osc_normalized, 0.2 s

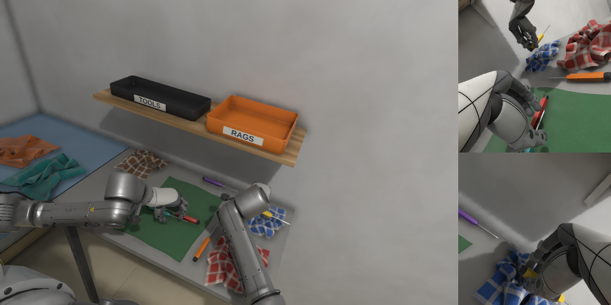R 722 -265 90, 25 0 -97, 97 0 25, 12, tips 16 34 134, 25 63 136, 6 62 135, -11 60 132. L 561 -34 61, 19 -3 -98, -75 63 -17, 32, tips 15 -27 134, 25 -75 136, 6 -75 135, -12 -75 131. Base. Camera 62 -352 752, 78 25 -57, 38 -91 13

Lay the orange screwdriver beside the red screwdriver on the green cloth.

[-0.041, -0.164, 0.011, -0.009, -0.021, 0.000, 1.00, 0.000, 0.000, 0.000, 0.000, 0.000, 0.000, 0.000, 0.000, 0.000, 0.000, 0.000, 0.000, -0.034, -0.112, 0.004, 0.033, 0.034, -0.205, 0.39, 0.000, 0.000, 0.000, 0.000, 0.000, 0.000, 0.000, 0.000, 0.000, 0.000, 0.000, 0.000, 0.000, 0.000, 0.000]
